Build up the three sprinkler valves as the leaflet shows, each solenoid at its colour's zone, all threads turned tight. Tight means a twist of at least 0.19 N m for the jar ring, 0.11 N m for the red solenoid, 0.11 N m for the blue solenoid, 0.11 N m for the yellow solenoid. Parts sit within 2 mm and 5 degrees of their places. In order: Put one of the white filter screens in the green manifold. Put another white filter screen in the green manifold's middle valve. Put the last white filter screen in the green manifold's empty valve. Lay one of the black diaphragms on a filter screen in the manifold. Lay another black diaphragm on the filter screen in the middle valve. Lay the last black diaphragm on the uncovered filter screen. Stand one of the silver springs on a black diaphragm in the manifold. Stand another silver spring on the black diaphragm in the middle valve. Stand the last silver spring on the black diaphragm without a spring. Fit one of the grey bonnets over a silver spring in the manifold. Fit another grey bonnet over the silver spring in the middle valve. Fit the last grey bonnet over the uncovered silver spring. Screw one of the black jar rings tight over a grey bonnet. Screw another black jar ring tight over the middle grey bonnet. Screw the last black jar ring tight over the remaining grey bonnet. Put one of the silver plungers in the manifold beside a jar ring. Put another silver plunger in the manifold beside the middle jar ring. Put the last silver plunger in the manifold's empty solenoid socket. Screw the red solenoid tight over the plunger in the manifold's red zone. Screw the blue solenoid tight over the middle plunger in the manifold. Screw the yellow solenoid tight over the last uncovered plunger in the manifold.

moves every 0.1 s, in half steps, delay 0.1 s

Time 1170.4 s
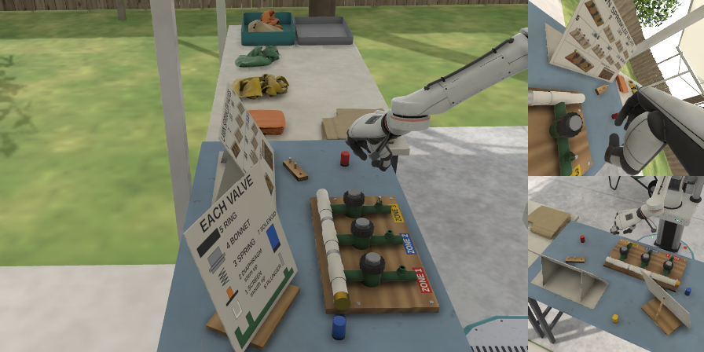C531 R566680570522591535434487574009t525545655i525588657m508562605r486557594l470555584e671581528

R445488574499458502500
R445492574499458502500
R445496574501456503500
R445500576500456504500
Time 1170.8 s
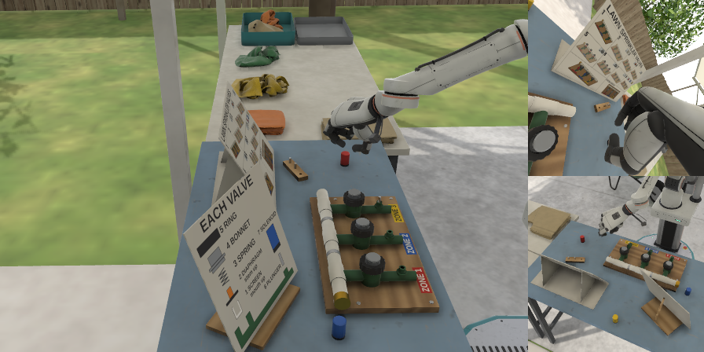C531 R553678586512591540414489550009t525545655i525588657m508562605r486557594l470555584e671581534

R446502572498458504500
R450502569498462504500
R457500559500468504500
R466500548500472504500
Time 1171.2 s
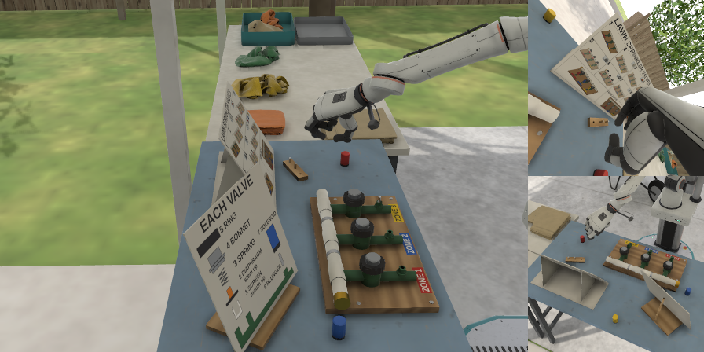C531 R541678601501591542403490523009t525545655i525588657m508562605r486557594l470555584e667584542

R472502540498476504500
R476502537498480504500
R478502534498482504500
R479504530499484502500
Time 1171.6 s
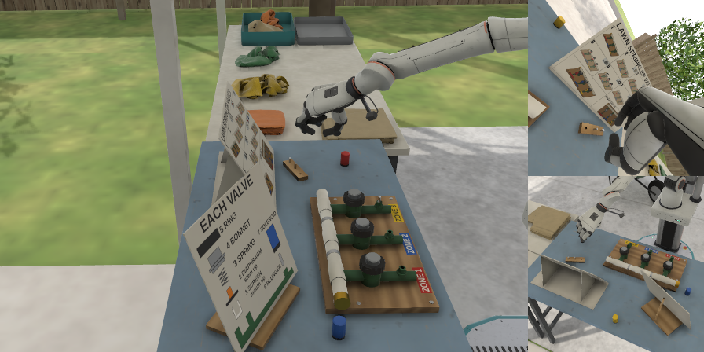C531 R534678610493591542401490506009t525545655i525588657m508562605r486557594l470555584e663587548

R477504529501484503500
R477508531499482502500
R475508535499480502500
R473510538499478502500
